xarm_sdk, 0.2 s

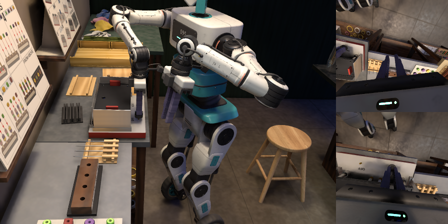R 379 69 79, 0 0 -100, 39 92 0, 11. L 398 349 212, 21 0 -98, 0 100 0, 19. Base. Camera 881 1189 806, -43 -75 -51, -88 47 7
right.set_servo_cartesian([378.8, 68.7, 79.0, 179.9, -0.1, 157.3])
right.set_gripper_position(72)
left.set_servo_cartesian([397.9, 349.4, 212.3, 179.9, 12.1, 179.9])
left.set_gripper_position(128)
base.move(0.0, 0.0, 0.0)

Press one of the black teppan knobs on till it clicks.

right.set_servo_cartesian([378.8, 68.7, 71.0, 179.9, -0.1, 157.3])
right.set_gripper_position(0)
left.set_servo_cartesian([397.7, 349.6, 212.4, 179.9, 12.1, 179.9])
